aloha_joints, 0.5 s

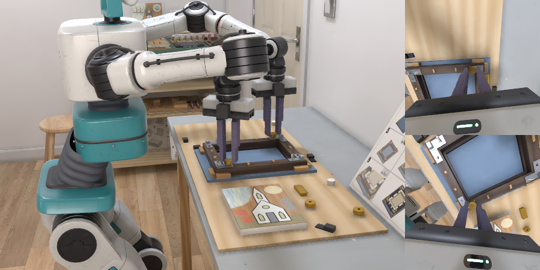R joints 104 38 -107 125 -86 77 -148, 346 -126 848, 0 0 -100, 80 -60 0, 24. L joints 103 9 -115 69 -69 74 146, 537 46 849, 0 0 -100, 100 3 0, 24. Torso joints 297. Base. Camera 18 -1316 1350, 20 92 -33, 98 -22 -3
[1.804, 0.156, -2.015, 1.209, -1.196, 1.283, 2.552, 0.18, 1.807, 0.656, -1.873, 2.180, -1.507, 1.338, -2.575, 0.18, 0.297, 0.000, 0.000, 0.000]

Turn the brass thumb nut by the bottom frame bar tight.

[1.759, 0.167, -1.940, 1.200, -1.270, 1.336, 1.713, 0.16, 1.836, 0.647, -1.908, 2.179, -1.495, 1.311, -1.717, 0.16, 0.297, 0.000, 0.000, 0.000]
